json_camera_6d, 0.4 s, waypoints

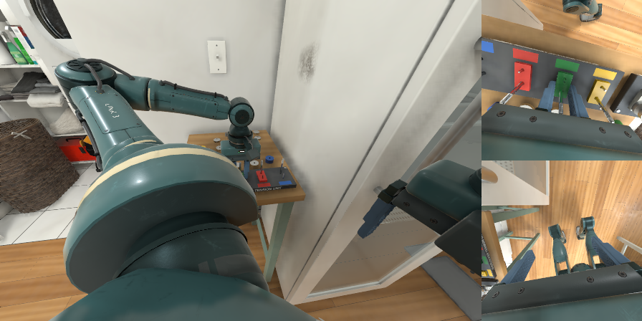R 205 129 182, 0 81 59, 43 53 -73, 110. L -2 47 526, 0 81 59, -99 8 -11, 26. Base. Head 65 36. Camera 379, 0 -81 -59
{"right": {"position": [0.205, 0.129, 0.182], "rotation": [0.905, -0.251, 0.345, 0.426, 0.533, -0.731], "gripper": 0.110}, "left": {"position": [-0.002, 0.047, 0.526], "rotation": [0.140, 0.586, -0.798, -0.990, 0.080, -0.114], "gripper": 0.026}, "base": [0.000, 0.000, 0.000], "head": [1.130, 0.630]}

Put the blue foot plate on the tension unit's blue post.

{"right": {"position": [0.205, 0.129, 0.183], "rotation": [0.905, -0.251, 0.345, 0.426, 0.533, -0.731], "gripper": 0.110}, "left": {"position": [-0.002, 0.043, 0.523], "rotation": [0.148, 0.586, -0.797, -0.989, 0.086, -0.120], "gripper": 0.037}, "base": [0.000, 0.000, 0.000], "head": [1.129, 0.630]}
